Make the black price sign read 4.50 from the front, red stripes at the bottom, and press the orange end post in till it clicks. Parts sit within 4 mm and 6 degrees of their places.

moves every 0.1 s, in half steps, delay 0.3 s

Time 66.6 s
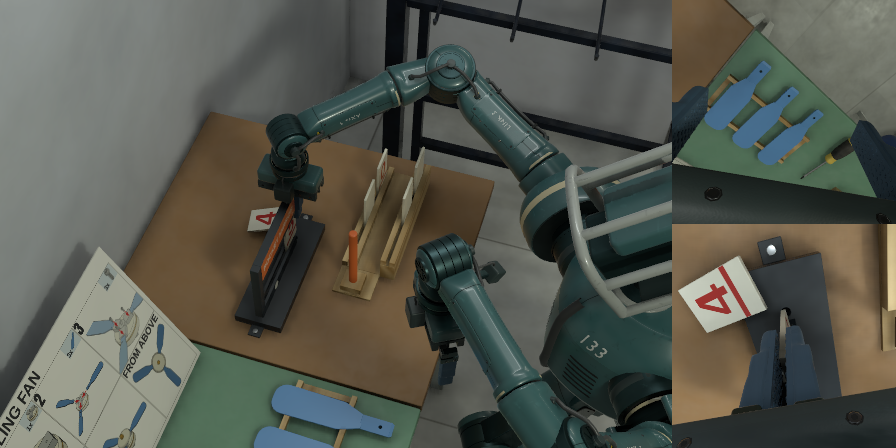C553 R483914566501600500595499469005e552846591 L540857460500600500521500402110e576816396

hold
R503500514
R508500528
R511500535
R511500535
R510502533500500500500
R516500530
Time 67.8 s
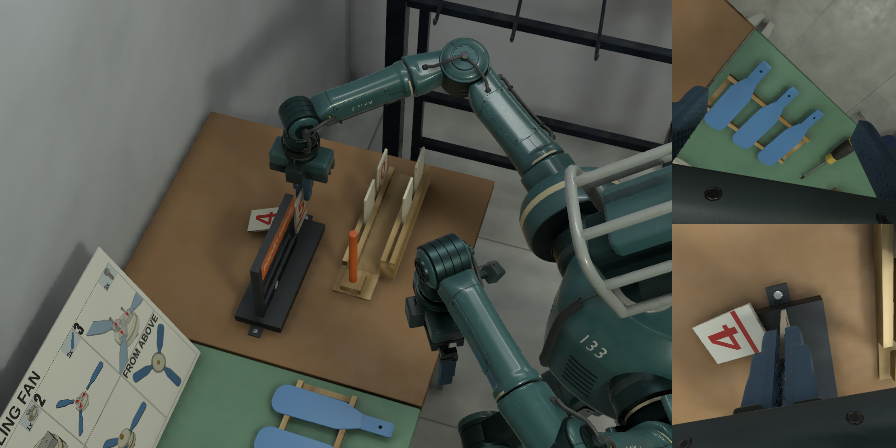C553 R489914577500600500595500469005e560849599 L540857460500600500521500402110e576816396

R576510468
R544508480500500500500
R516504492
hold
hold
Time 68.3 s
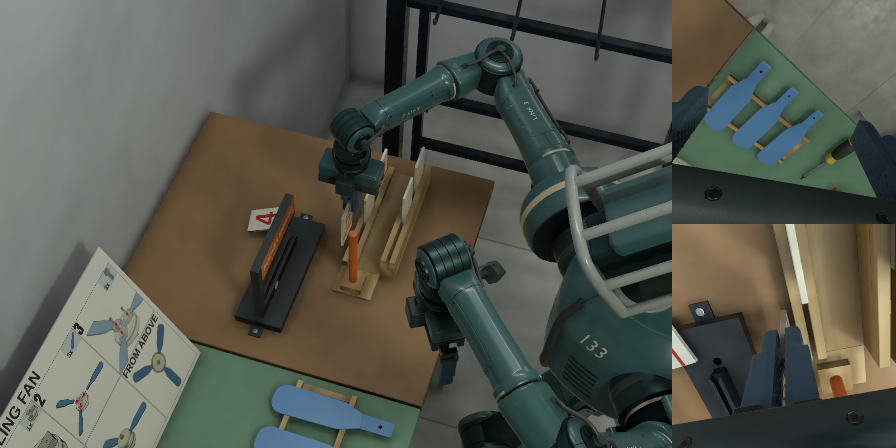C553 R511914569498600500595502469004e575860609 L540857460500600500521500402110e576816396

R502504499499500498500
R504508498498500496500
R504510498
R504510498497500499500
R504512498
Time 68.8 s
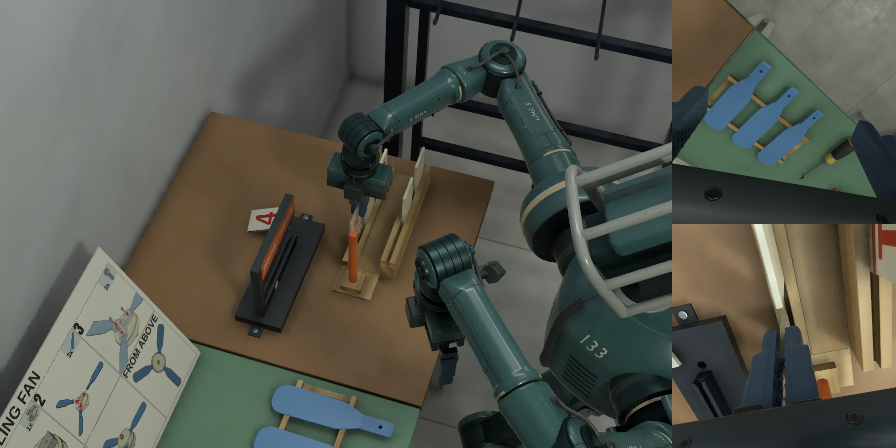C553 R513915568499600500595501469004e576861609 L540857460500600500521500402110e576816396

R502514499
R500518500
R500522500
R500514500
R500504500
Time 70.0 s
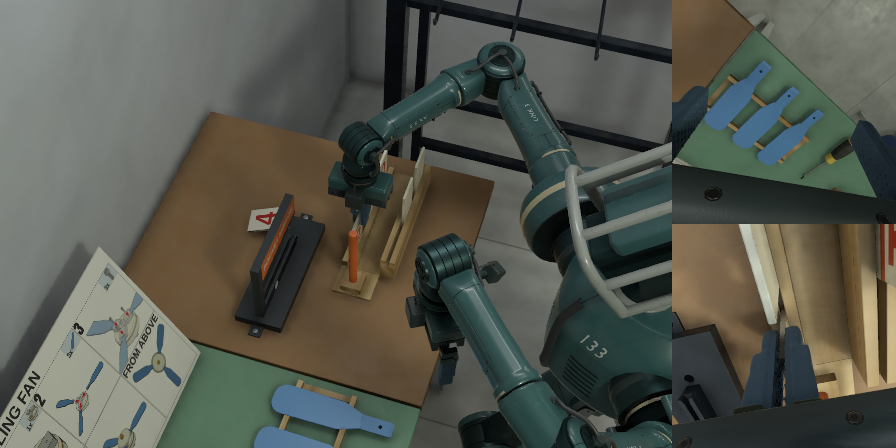C553 R514920567500600499595500469008e576862609 L540857460500600500521500402110e576816396

R500448500
R483438507500482500540
R454456519500450500540e475462486
R432482529499428498536e459456476
R422496532499420498500
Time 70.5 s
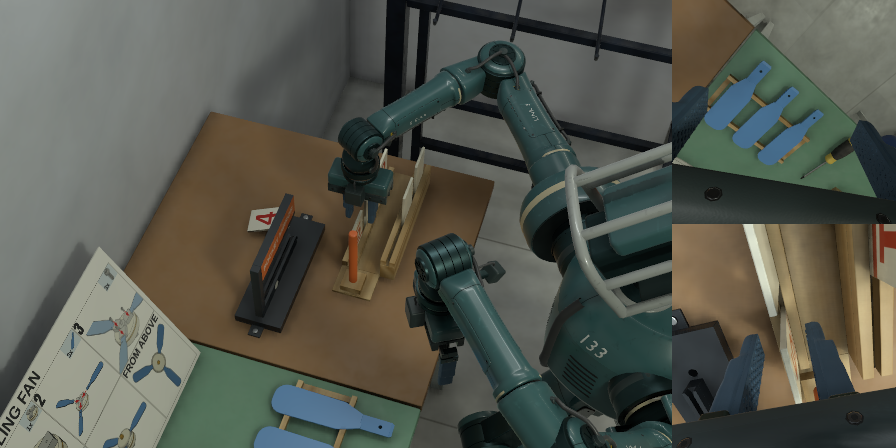C553 R514915567500600499595500469034e576861609 L540857460500600500521500402110e576816396

R415500533498416501500
R417504532499416503500
R416510530501416502500
R415516526501416502500
R418524520499416503500e433496445
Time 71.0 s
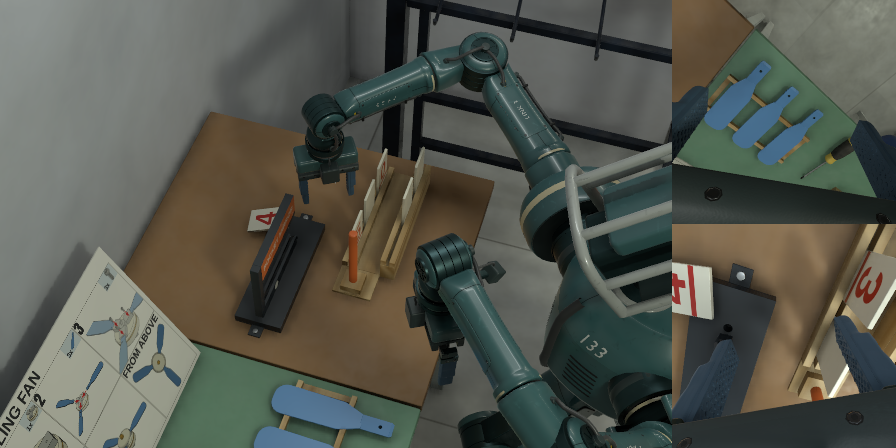C553 R496910574502600499595499531079e565850602 L540857460500600500521500402110e576816396

R421532512499416503500e432498434
R431538497501418502500e436508434
R450544481501426502500e451520449
R470536482501446502500
R488518490501474502500
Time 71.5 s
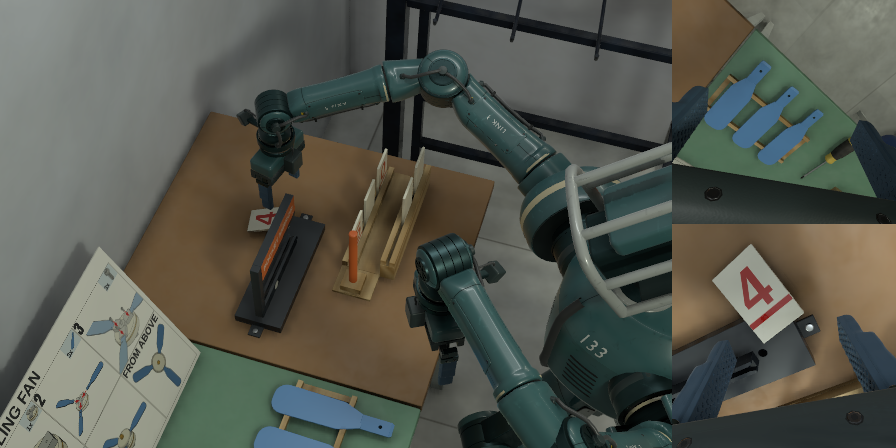C553 R474915580501600499545501589079e547847587 L540857460500600500521500402110e576815396

hold
hold
hold
hold
R498534501498502501493e490498485
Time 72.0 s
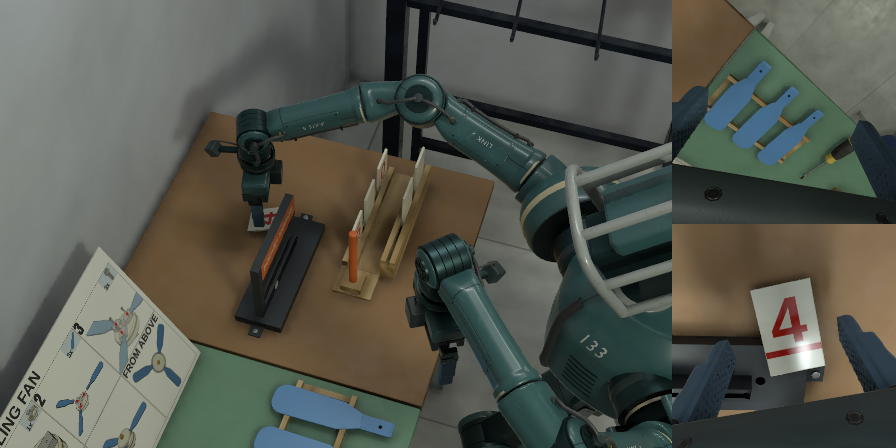C553 R467922576501600499506501600079e539850579 L540857460500600500521500402110e576816396

R496566502496502502500e478492462
R495560503e474490450
R497538499e472486442
R499522498501500502500e478484444
Re487490466
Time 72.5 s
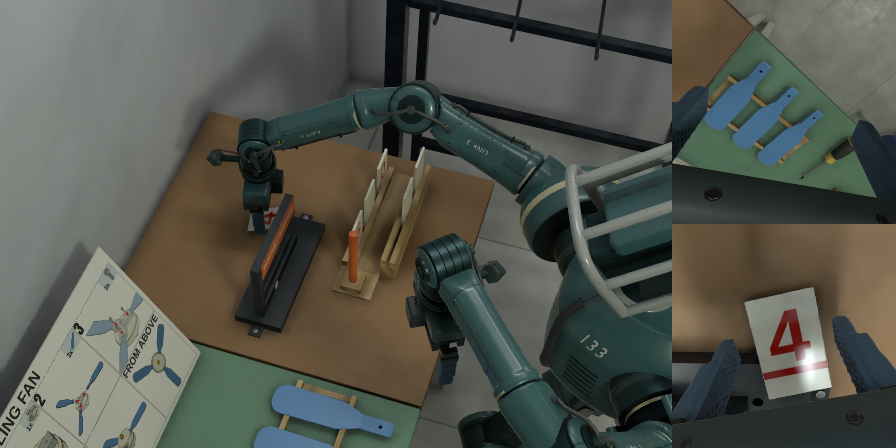C553 R467932577500600498508502600072e537849575 L540857460500600500521500402110e576815396

R498500501
hold
R500500500500500500460
R500500500500500500460
R500500500500500500460
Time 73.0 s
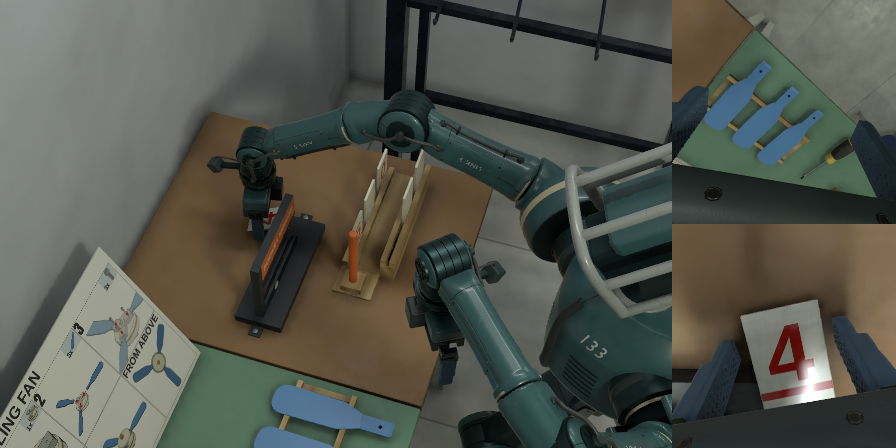C553 R466936577500600498508502600072e533847565 L540857460500600500521500402110e576816396

R500500500500500500460
R502500499500500500460
R502500499500500500490
R500502500500500500490
R500502500500500500490
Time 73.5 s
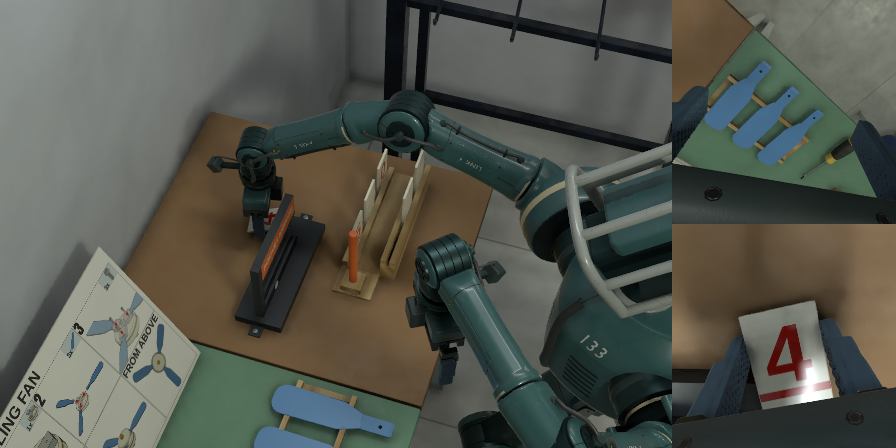C553 R466936577500600498508502600054e533847565 L540857460500600500521500402110e576816396

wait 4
R496482502 L495504516515496503460
R495462503e507488510 L491508534531490507460
R494452501e508488516 L490508537536488508460
R495450503e511488517 L489508540536488508460
R496432502500494500500e516480519 L488506538536488508460
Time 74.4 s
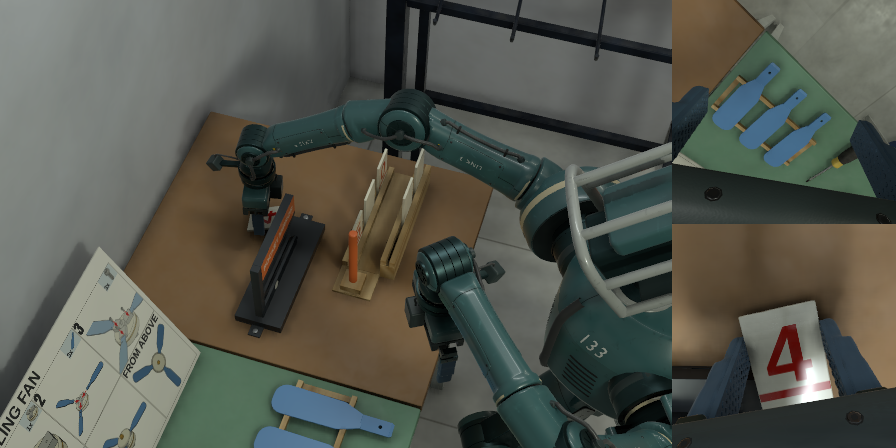C553 R466933577500600498508502600054e533847565 L539858463498600508523508403105e575816395

R498408496499486498500e518476518 L488506538536490508460
R501398488501482497500e518472509 L490506537536490508466
R502402478502482499500e515468503 L488506538536488508500
R507416461500482500500e517468502 L487504536534488509500
R514428445500482500500e520466503 L487504536536488508500
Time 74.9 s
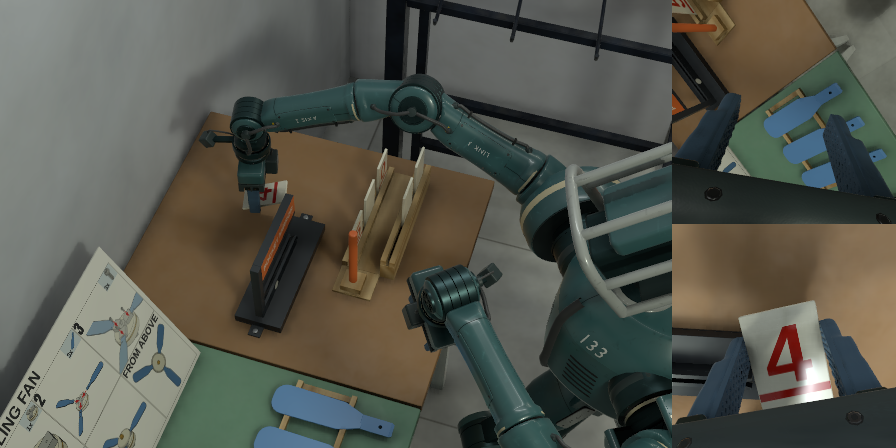C553 R465914577500600498501502600054e537841570 L536860473487591540530542414060e575822387

R527446430499482498500e525468509 L487504536536488508500
R536460418499482498500e526472516 L488504533536490508500
R544468416500482500500e527474518 L486504534536490508500
R551470415500482500500e526478516 L486504534534488509500
R553470421499482498500e523482513 L486504534534488509500
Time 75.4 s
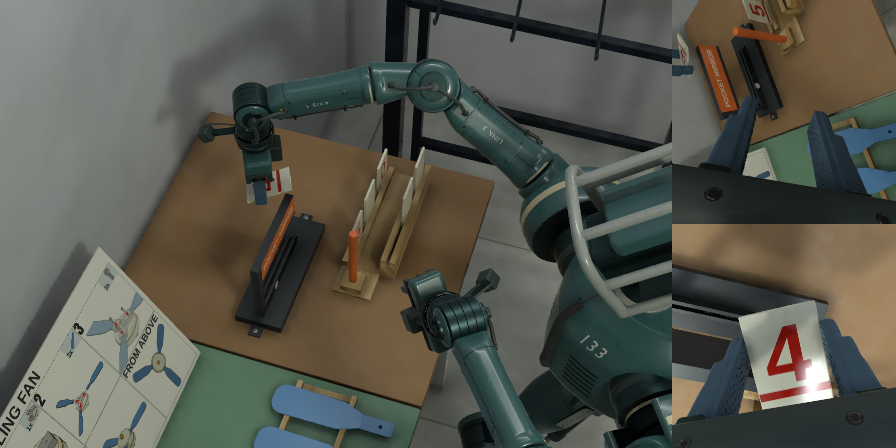C553 R469894562500600499483501599054e543832571 L533861483475572565534569437039e576828380

R555468424499482498500e520480508 L488502533534488509500
R546474440499486498500e514488506 L491500525529490508500
R534480457499490498500e507498505 L496500518521494505500e501488511
R527482466499492498500e506498503 L497502515517496502500e474538493
R528482463500490500500 L492502515517496502500e459570485
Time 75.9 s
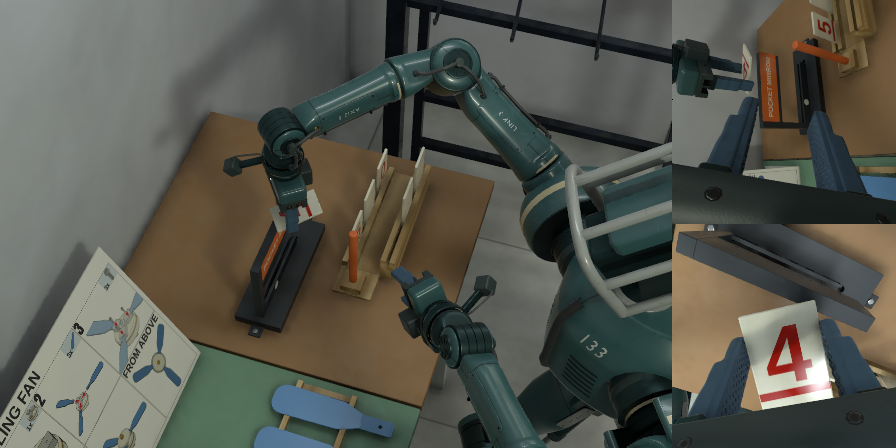C553 R483885541500600500466500594054e550826575 L529862492462545581533588466039e577828379

R539472453500488500500 L490500521523492506500
R550462440500486500500e506488495 L489500526531490507500
R556456435500482500500e503490494 L484498531536488508500
R559456436501482497500e509480486 L483498536536488508500
R544466455499488498500e508480485 L472498550531490508500e454660564
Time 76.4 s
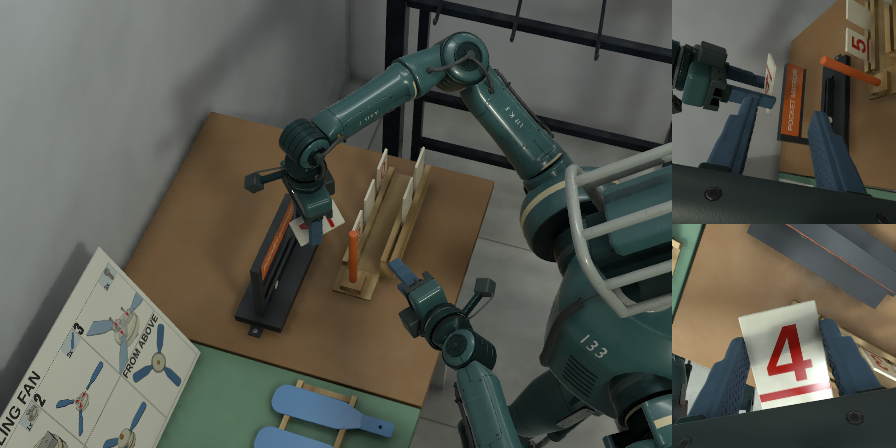C553 R493878529500600500457500590054e552823576 L528863498456528586530594485039e569839379

R517486480e503492494 L461500568523492506500e462648592
Re499500498 L468504555515494503500e477598577
L486502525e493540535
R502498499 Le499510507
hold
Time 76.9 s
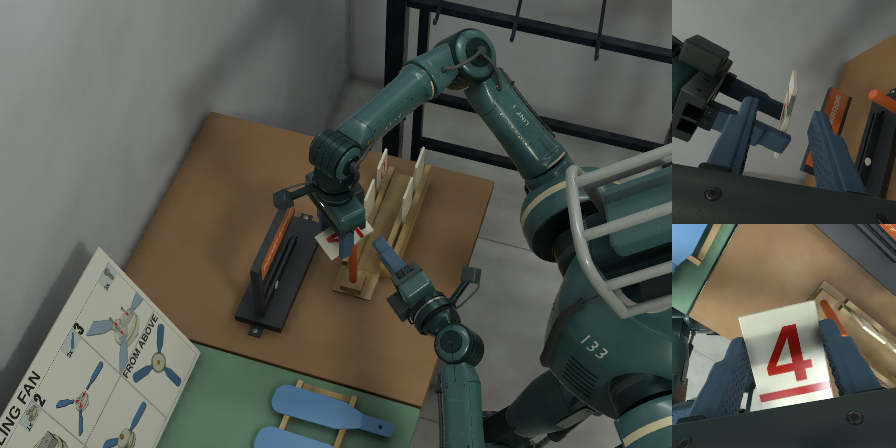C553 R503870518500600500448500585054e554819573 L521863512448502585525596513039e555880391

L498502501500500500483
L487506518495502498500e493500517
L472516542489506497500e484490540
L467516553491506496500
L471510549
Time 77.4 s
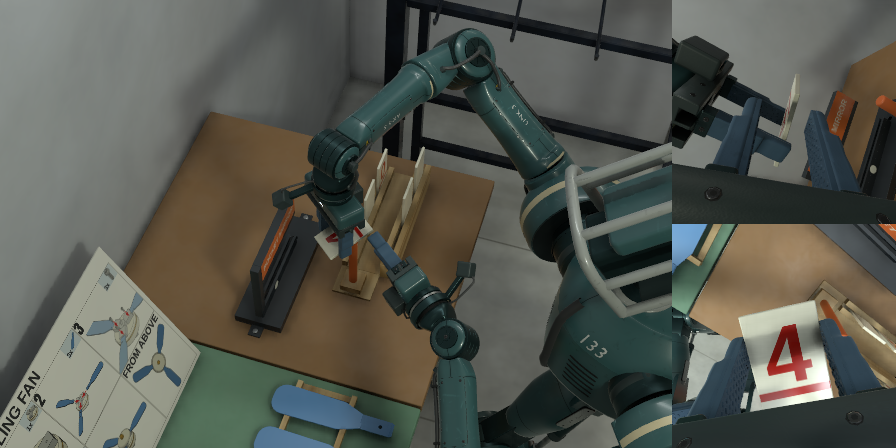C553 R503870518500600500448500585054e554819573 L519863513447500585524596515030e555885396

L484504531
L495502512
hold
R500500500 L500500500500500500477
hold
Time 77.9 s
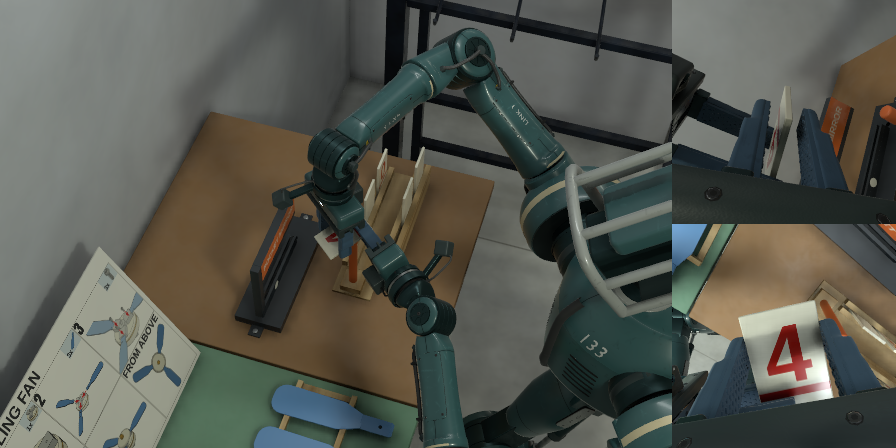C553 R503870518500600500448500585054e554819573 L512865524450506586526596509022e551883406

hold
hold
hold
hold
hold
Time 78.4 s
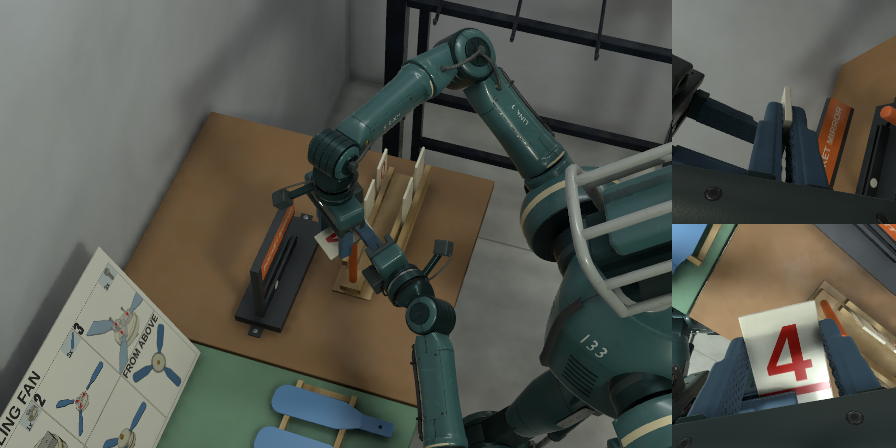C553 R503870518500600500448500585054e554819573 L512866524450506586526596509005e551883406

hold
R500500500500500500518
hold
hold
hold
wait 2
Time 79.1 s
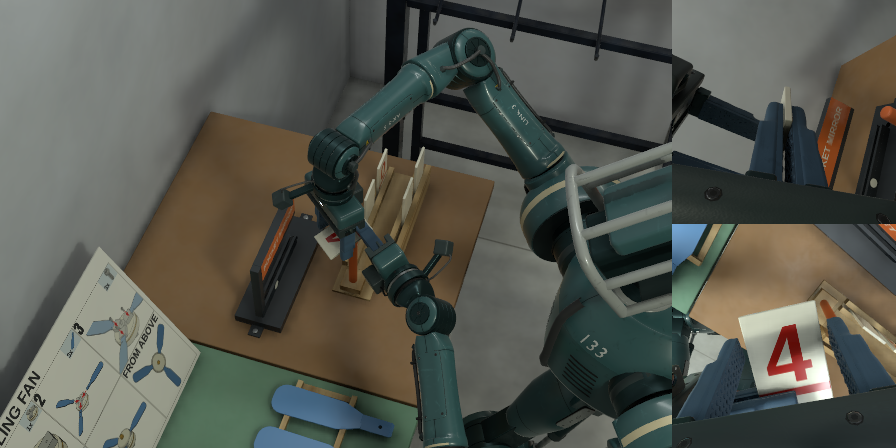C553 R503870518500600500448500585069e554819573 L512865524450506586526596509004e551883406

R500488500
R500454500
R502424499
R502412499
R502412499e504480473
R501412497e495490473
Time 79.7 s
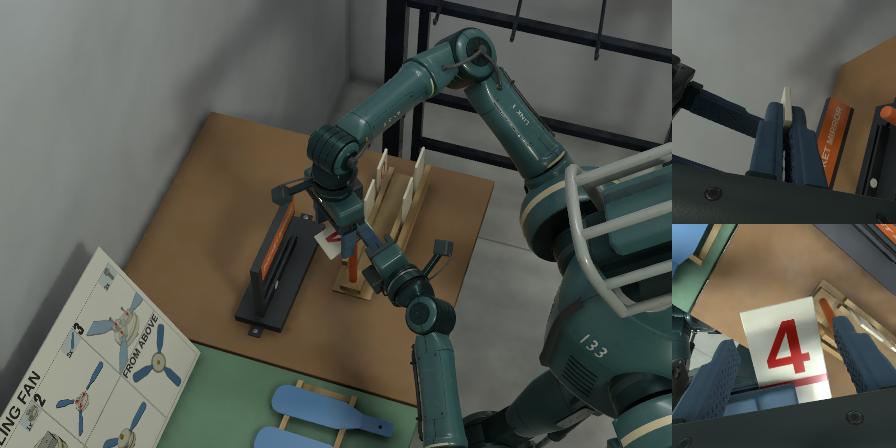C553 R503866518500600500448501585072e555818572 L512866524450506586526596509004e551883406

R503424501500510500472e484504481 L500500500496500509500
R508456512500542500500e495504498 L500498500480500535500
R516484521500572500500e514496513 L500498500466502560500e497480495
R519496524500584500500e524490517 L500498500460502570500e500500500
R518496522500582500500e526488516 L500500500462502569500e502514504
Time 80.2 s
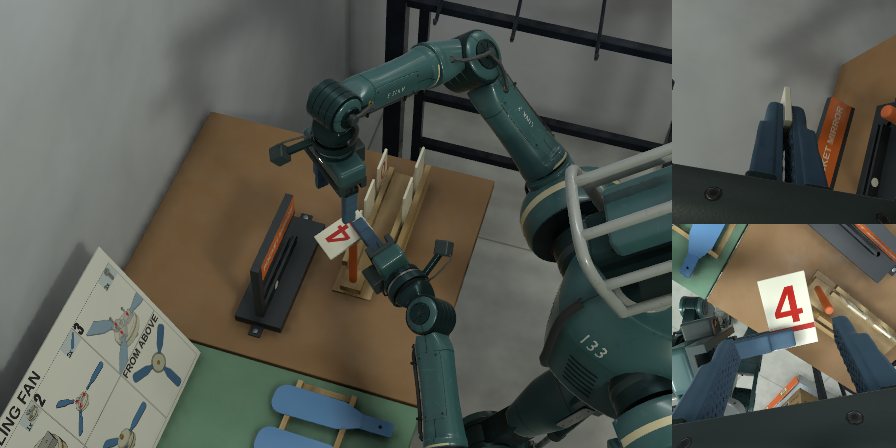C553 R504842518500600500450500587071e555814566 L513865524450505586524597508004e551883406

R518496522500582500500e528486515 L500500500462502569500e502516504
R518496522500584500500e527486513 L500500500461502572500e502516504
R518496522500584500500e528488510 L500500500460502570500e502516504
R518494522500584500500e530488509 L500498500460502570500e502516504
R518494522500584500500e530488509 L499498498461502572500e504514503
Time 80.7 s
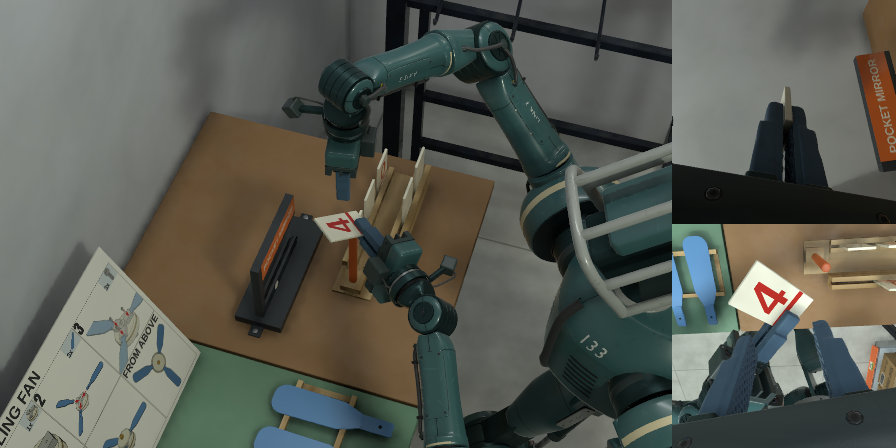C553 R508840524500600500521500598044e561812570 L512865524448504586463589474004e551882406

R515496519500574500500 L500498500461502572500e503512501
R508498512500542500500 L500500500460502570500e503510501
R502500504500514500500 L500502500464502561500e502508499
R500500500 L500500500480502535500
L497500499495500512500
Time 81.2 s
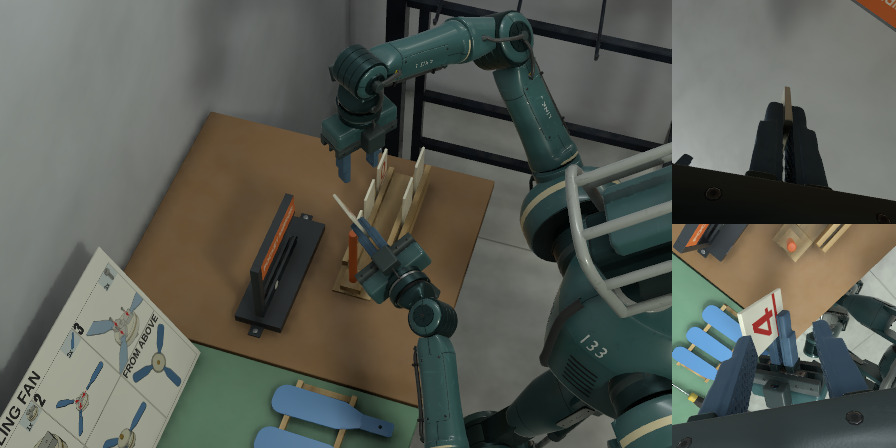C553 R513839530500600500583500556044e569809573 L513865524448501586419533451004e551886407

hold
L500500500500500500500
hold
hold
R485538492501498497477
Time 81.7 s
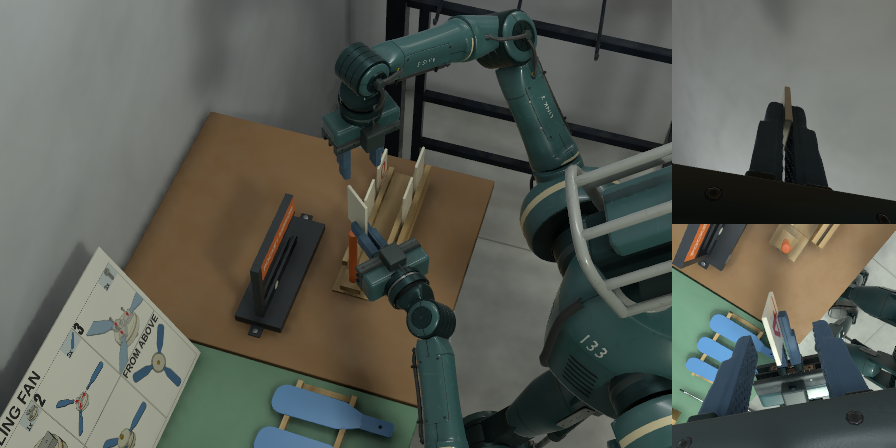C553 R513838530500600500587500550044e570809573 L512865524449500586414500449004e552887407

R472574485502496495500
R478580489
R494566497
R502536499
R500512500
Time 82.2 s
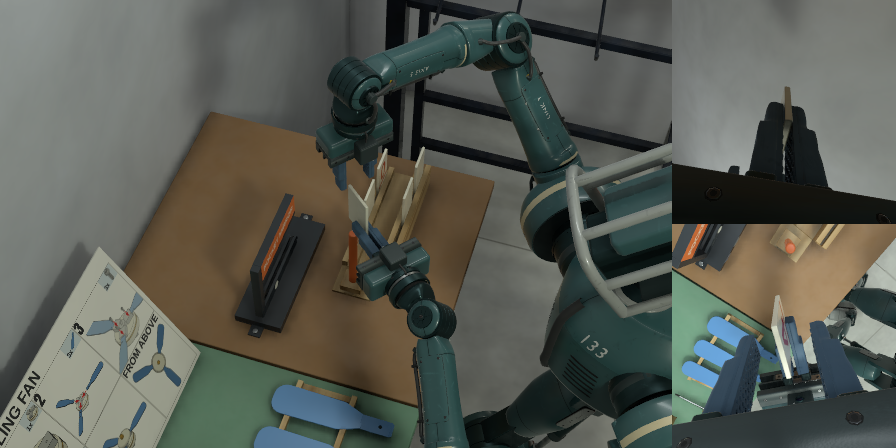C553 R510846529502600501586498552036e567810573 L512865524449500586414500449004e551887407

hold
R500500500500500500479
hold
hold
hold
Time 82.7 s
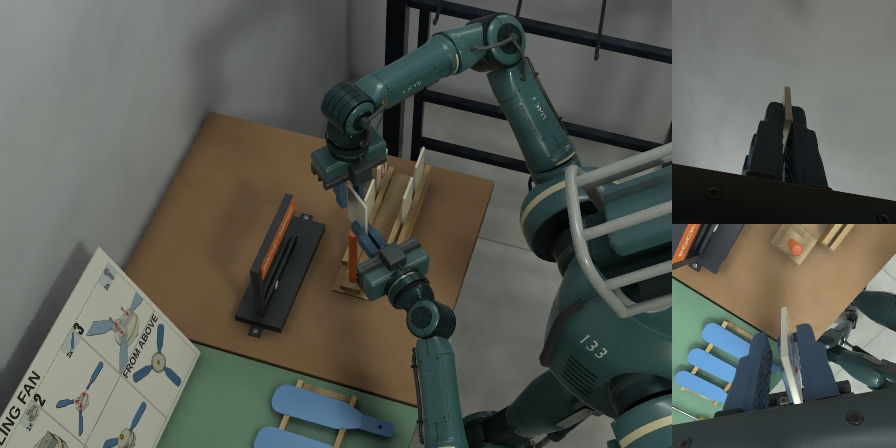C553 R509856528502600501586498552021e566812575 L512865524449500586414500449004e551887407

hold
hold
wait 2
L501500502500500500523
hold
R500500500
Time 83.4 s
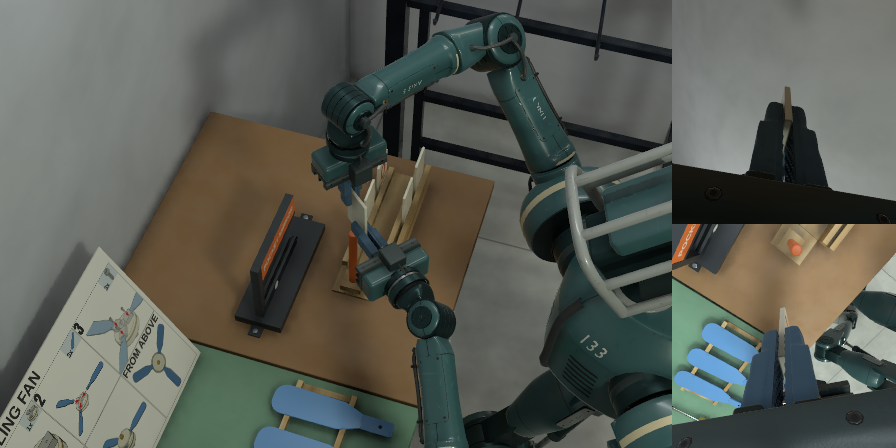C553 R510855528502600501585498552005e566812575 L512865524449500586414500449004e551887407

hold
hold
hold
hold
hold
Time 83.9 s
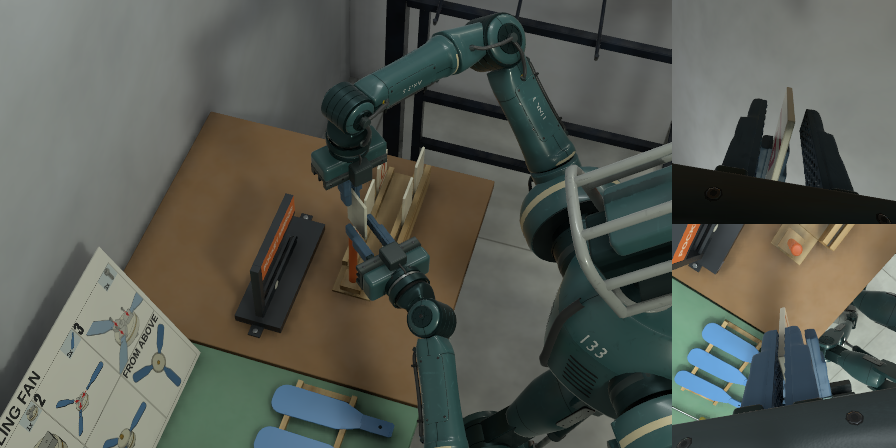C553 R510855528502600501586498552004e566812575 L512865524449500586414500449027e551887407

L510500484500500500533e507516487
L528500454e518530461
R495500507 L539500432e525524440
R486500525 L541500427498500501500e528512429
R478516545500508500500 L539500428
R476542562497520499500e498532539 L540500430
R476564571495530498500 L532498445
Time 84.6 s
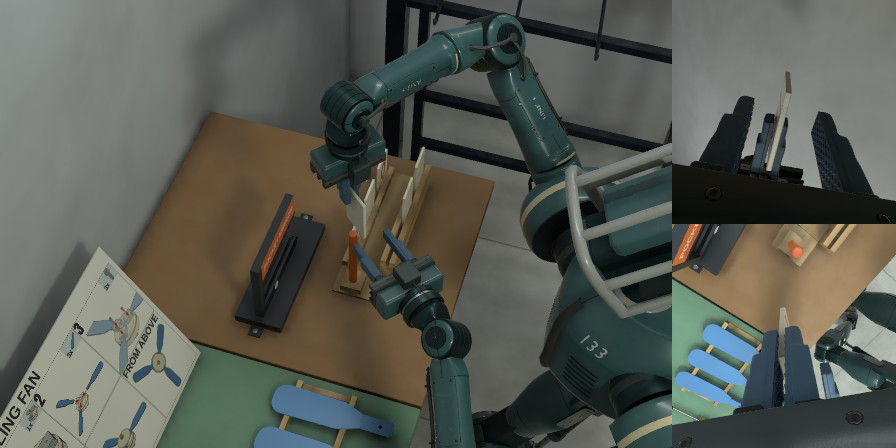C553 R509855529502600501585498552004e566812575 L519865513449500586414500449050e555891399

R479574572495532498500 L517500476500502500500
R480578569496532500500
R480578566496532500500
R480578566496532500500
R479578565496532500500
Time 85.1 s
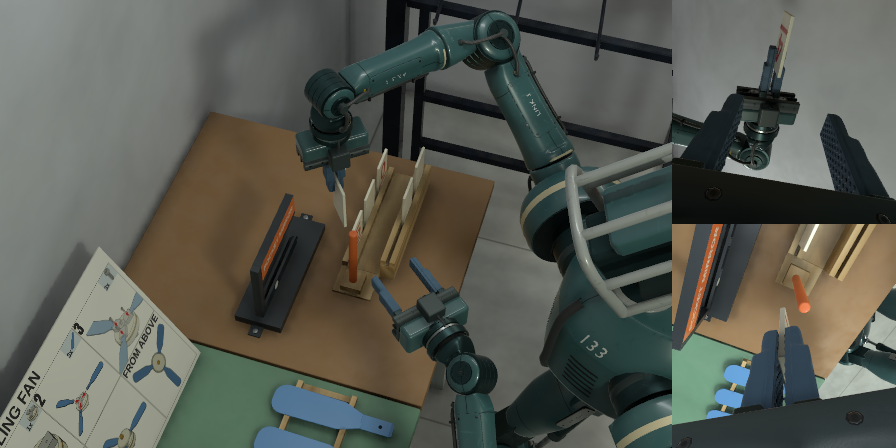C553 R502870546503600496595498532004e565820585 L527865500449500586414499449060e562891384

R479580563496532500500e499546532
R478578561496532500500e499546528
R476582562496532500500
R475580560495532503500
R471580558496532505500
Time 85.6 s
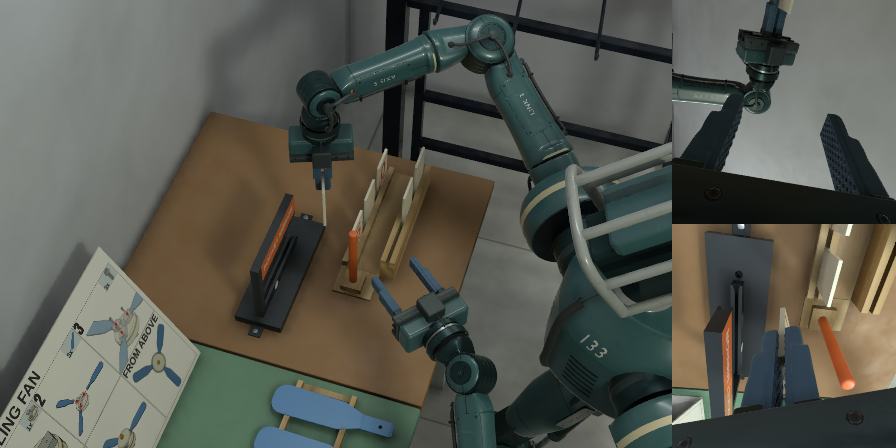C553 R496891564501600491600499501004e566832595 L527865500450500586414499450060e562891384

R465582554496532502500
R468564539498524501500
R484528517499512503500
hold
hold
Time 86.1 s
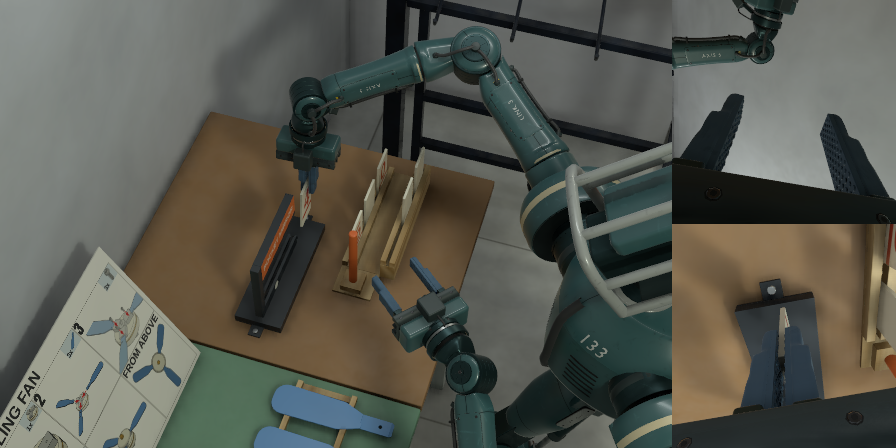C553 R488914579498599486596498472004e563842598 L527865500449501586414499449060e562891384

hold
R493502481
R489504465
R490506467 L499500498
R493506479502500499500
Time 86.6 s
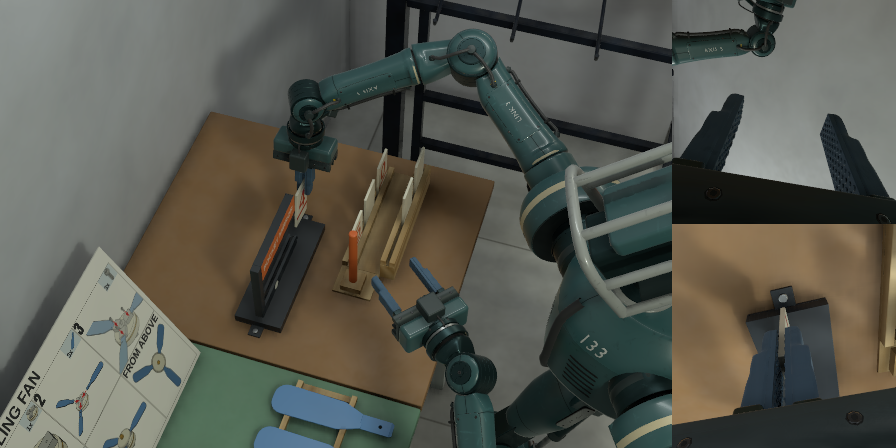C553 R487915580496599486595500469004e562843598 L527865501450500586414499450060e562891384

R494500485509500495500
R493494483515498494500
R496496488
hold
R501500502500502500500
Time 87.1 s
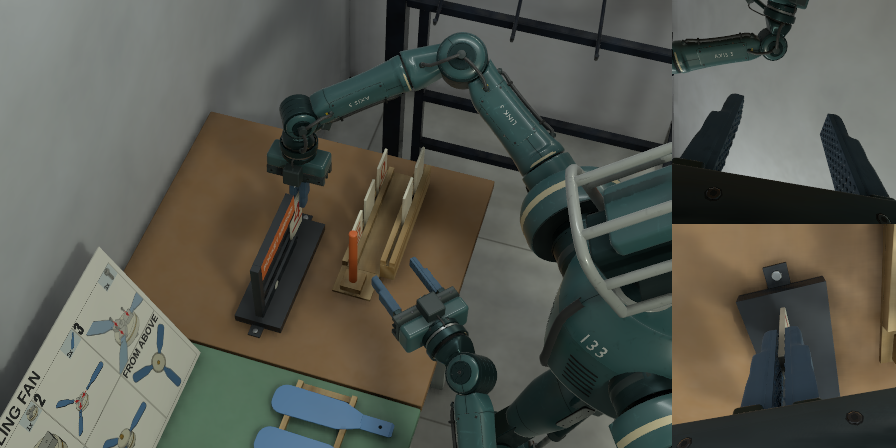C553 R485916573498600491595499469004e557840593 L527865500450500586414499450060e562891384

R500500500
hold
R499500498
R496498488505500497500
R491494478510500497500
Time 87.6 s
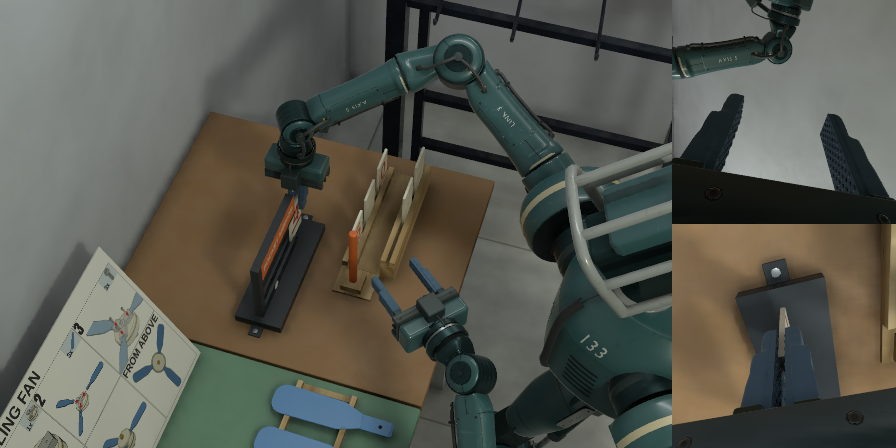C553 R485916572499600494595499469004e555838591 L527865500450500586414499450060e562891384

R490494472508498498500
R490496472e485496483
R493498483500500500500e492502493
hold
R499498498
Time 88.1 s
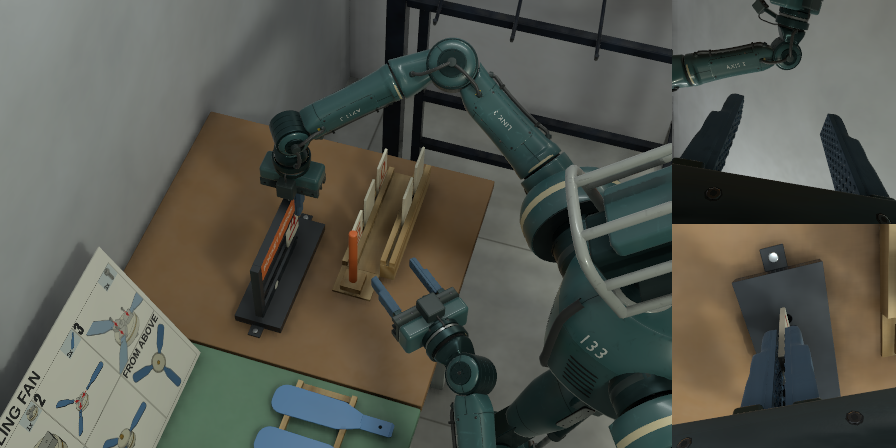C553 R483915567501600499595499470004e552836586 L527865500449500586414499449060e562891384

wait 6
R500496500500500500512
hold
hold
R500502500
R504490512500500500518
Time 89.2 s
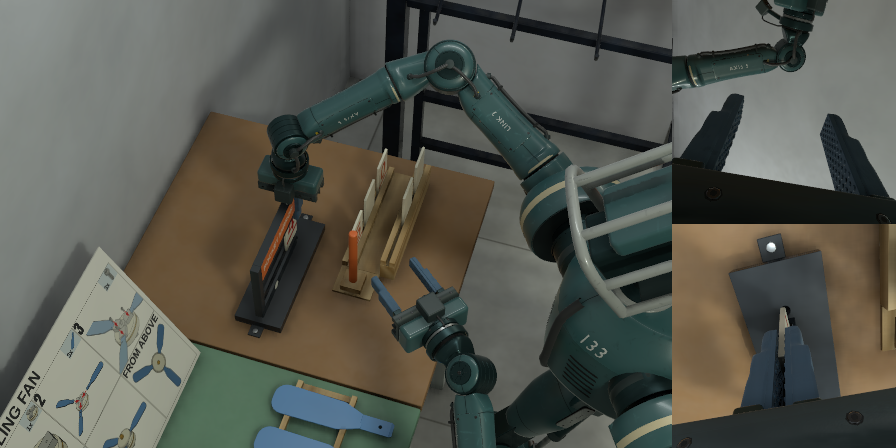C553 R483915566501600499595499469005e551836585 L527865500450500586414499450060e562891384

R511464530
R527454535
R550466526
R573484507499502498500e564502550
R588494488
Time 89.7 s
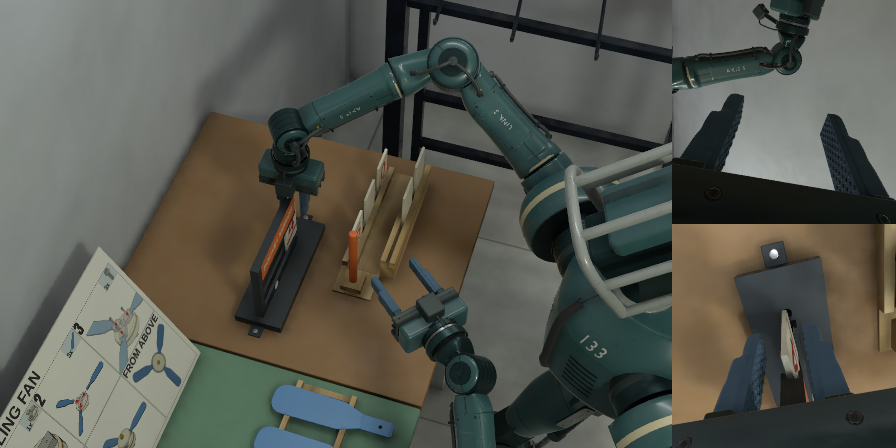C553 R483911569500600499595499469034e553835587 L526865500450500586414499450060e562891384

R596498477500500500500
R602496470
R577494474
R536498486499500498500
hold
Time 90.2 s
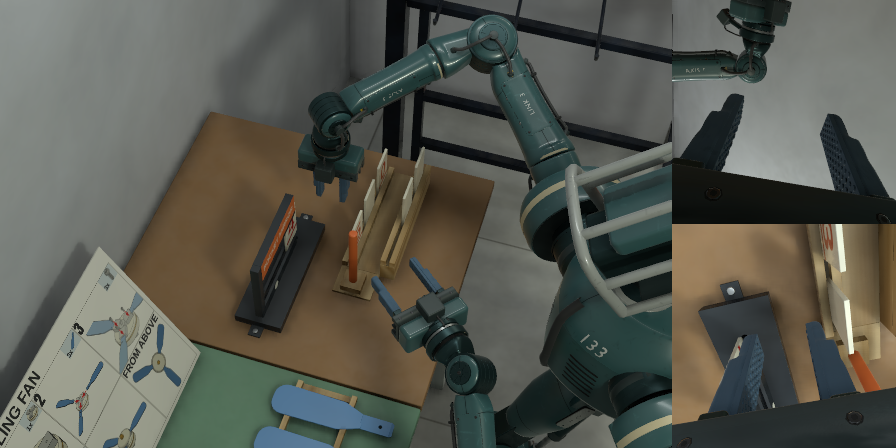C553 R503906569500600499595500469034e571836600 L527865500450500586414499450060e562891384

hold
hold
hold
hold
R501500502
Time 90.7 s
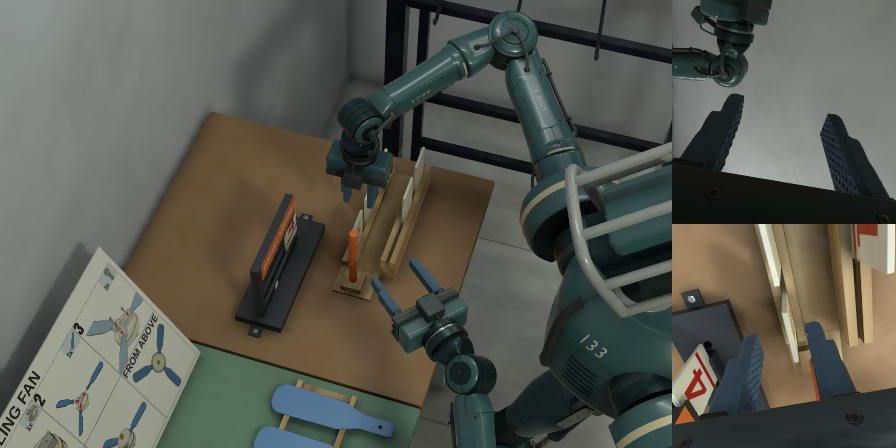C553 R513905566500600499595500469034e578839604 L527865500450500586414499450060e562891384

hold
R501500502
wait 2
R500530500
R502562499500500500486e490526507
R501574502e488530506
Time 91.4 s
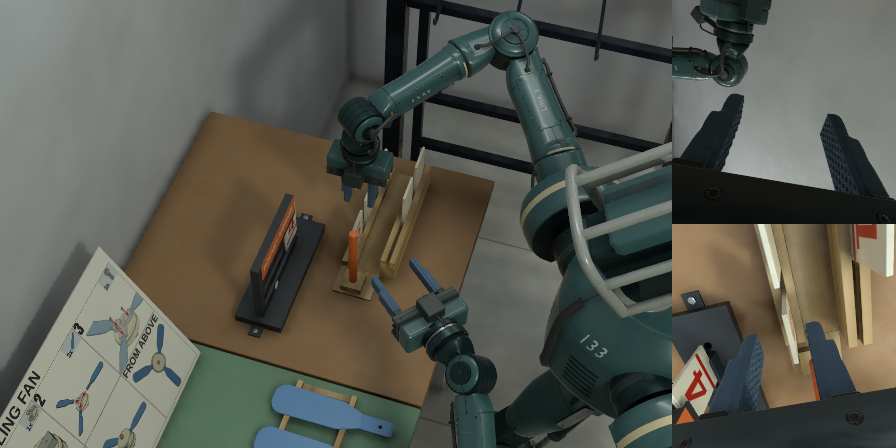C553 R514905566500600499595500469034e578839604 L527865500450500586414499450060e562891384

R501564502e488522504
R500538500e491510500
R500512500e495502498
hold
R500500500501500502480
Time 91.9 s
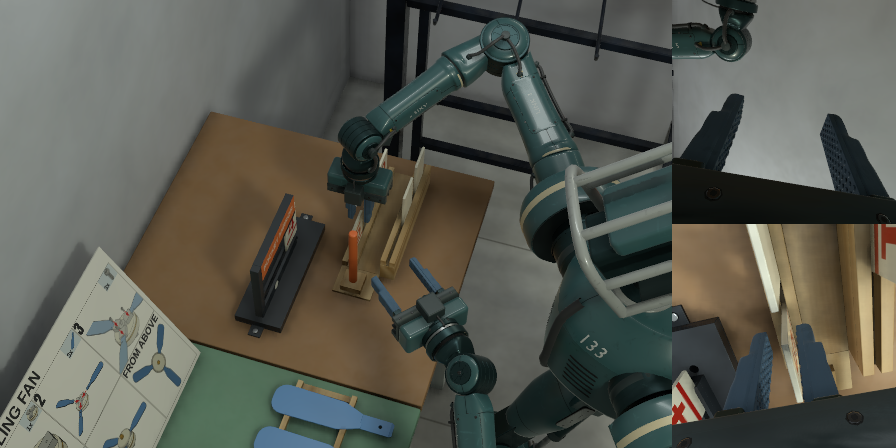C553 R514919566500600498595499469020e576844605 L527865500450500586414499450060e562891384

hold
hold
hold
hold
hold
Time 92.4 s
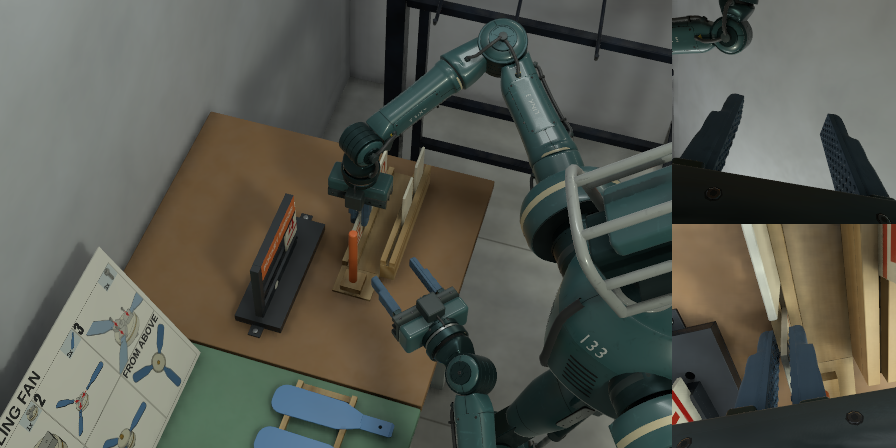C553 R514921566499600499595500469006e575844605 L527865500450500586414499450060e562891384

R500470500
R495444503
R473450521496500500500
R448474543491500500500
R428496557488502502500
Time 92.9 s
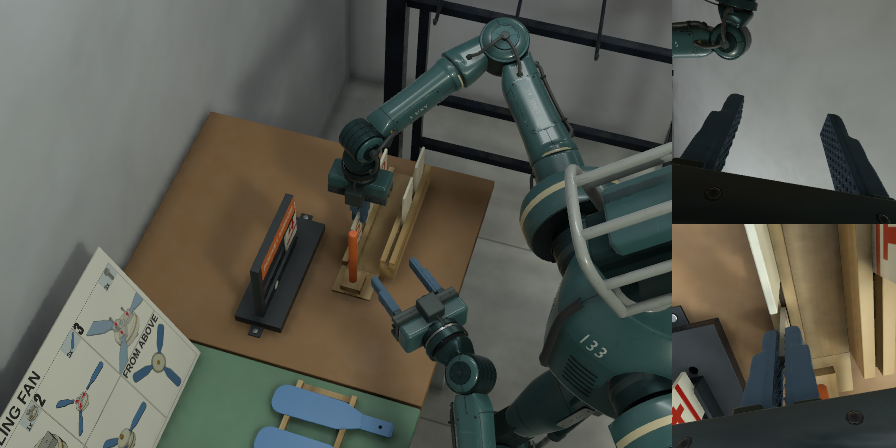C553 R514916567499600499595500469004e576843605 L527865500450500586414499450060e562891384

R419510562488502504500
R417518557489500506500
R425522546492500506500
R453516527496500505500
hold
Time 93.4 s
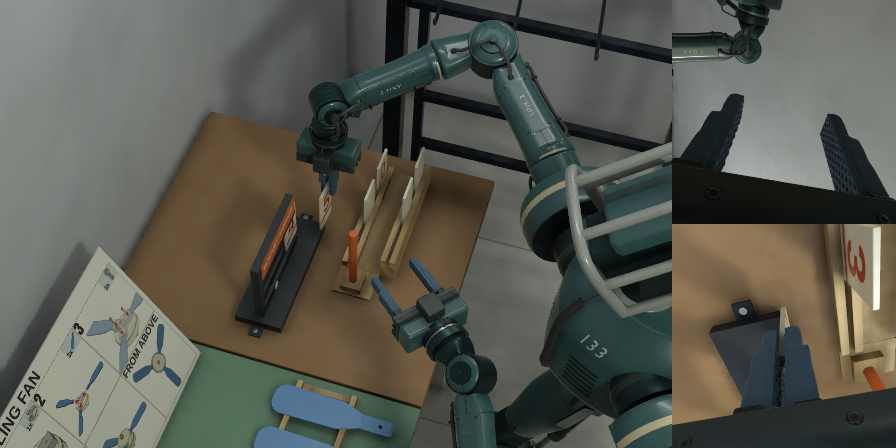C553 R497913579499599489595498468004e571842602 L527865500449500586414499449060e562891384

hold
hold
R500500500
hold
R496500493
